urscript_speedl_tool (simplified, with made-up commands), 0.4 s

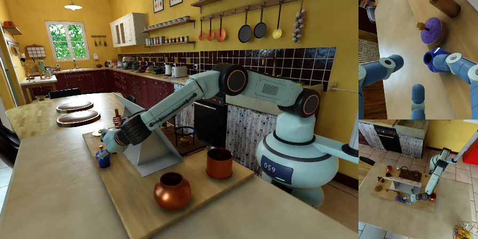R -307 352 683, -66 50 56, 39 86 -32, 42, tips 0 -29 147, 25 15 147, -25 14 146. Base. Camera 477, -1 34 94, 100 4 0

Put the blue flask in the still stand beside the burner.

speedl(in_tool([-0.001, 0.014, 0.050, 0.00, 0.00, 0.00]), a=5)
rq_move(179)
set_thumb([0.000, 0.000, 0.000])
set_index([0.000, 0.000, 0.000])
set_middle([0.000, 0.000, 0.000])
set_base([0.000, 0.000, 0.000])
